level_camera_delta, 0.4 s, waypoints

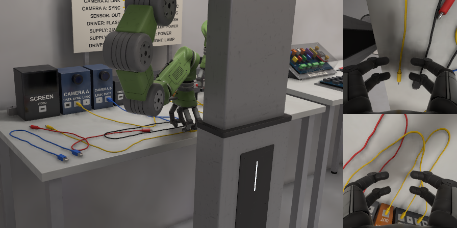R 173 476 1873, -1 100 0, -48 0 -88, 40, tips 18 -28 131, 18 28 130, -18 28 131, -18 -28 131. L 59 535 1503, 1 100 1, -51 -1 86, 40, tips 18 28 130, 18 -28 130, -18 -28 131, -18 28 130. Base. Camera 551, 1 30 95, 100 -2 0

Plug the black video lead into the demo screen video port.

R500500500500500500501t500500500i500500500m500500500r500500500 L495464521499495500501t500500500i500501500m500500500r500500500 B500500500
